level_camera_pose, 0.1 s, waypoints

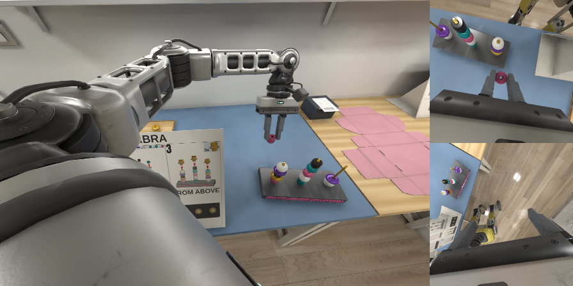R 437 -8 -76, 0 100 0, 72 0 -70, 110. L 183 348 348, 1 90 -43, -100 -1 -3, 25. Base. Head 44 48. Camera 515, 0 74 67, 100 0 0
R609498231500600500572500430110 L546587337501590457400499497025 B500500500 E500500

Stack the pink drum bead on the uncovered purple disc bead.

L559585335504591458401499489014 E495498
